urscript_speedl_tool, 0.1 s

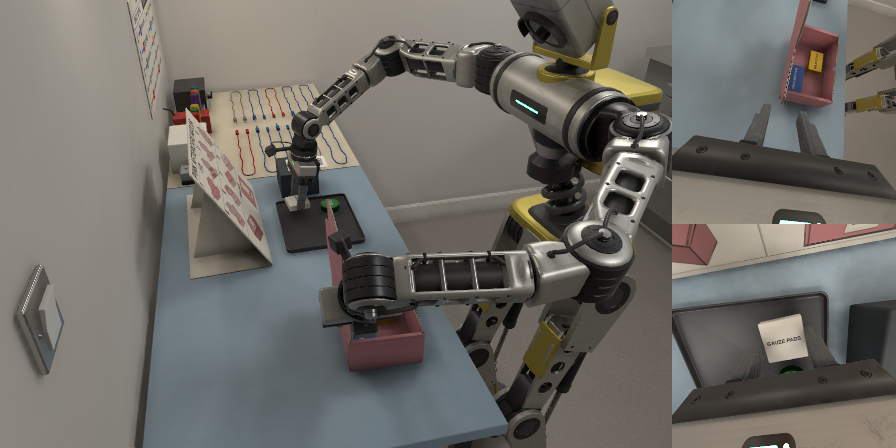R -126 741 1333, -17 98 -6, -31 0 95, 54. L 11 585 672, -7 79 61, 99 -2 14, 37. Base. Camera 789, -2 52 85, 100 3 0

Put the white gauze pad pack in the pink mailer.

speedl(in_tool([0.001, 0.006, -0.026, 0.00, 0.00, 0.00]), a=5) # right
rq_move(144) # right
speedl(in_tool([0.000, 0.000, 0.000, 0.00, 0.00, 0.00]), a=5) # left
rq_move(169) # left
set_base([0.000, 0.000, 0.00])
